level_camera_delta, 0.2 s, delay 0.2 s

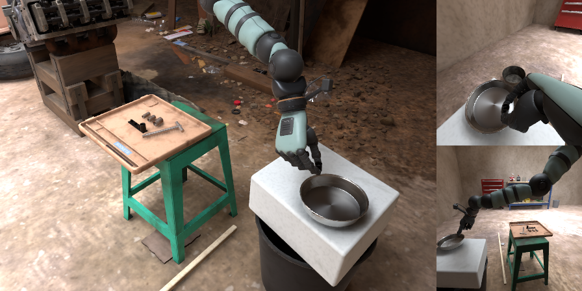R 221 516 616, 54 84 -7, -46 23 -86, 3, tips 15 32 124, 21 57 125, 5 45 63, -12 43 56, -28 40 51. Base. Camera 996, 0 59 80, 100 0 0

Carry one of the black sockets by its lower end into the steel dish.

R504500498500499500497t502506499i499493498m500500500r500500500l500500500 B500500500
